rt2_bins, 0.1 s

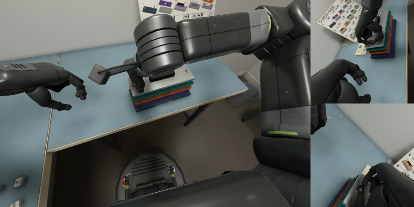R 425 -8 101, 0 1 -100, 95 32 0, 10, tips 17 29 107, 18 64 108, 6 44 65, -10 42 58, -22 41 53. L 364 167 145, 0 0 -100, -75 66 0, 27, tips 15 -26 124, 24 -68 125, 7 -67 125, -10 -41 66, -21 -39 59. Base. Camera 178 -15 401, 47 -14 -87, -20 -98 5

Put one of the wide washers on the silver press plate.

0 128 128 133 128 128 128 210 128 128 128 128 128 128 128 128 130 128 127 129 128 128 129 128 128 128 128 128 128 184 128 128 128 128 128 128 128 128 128 128 128 128 128 128 128 128 128 128
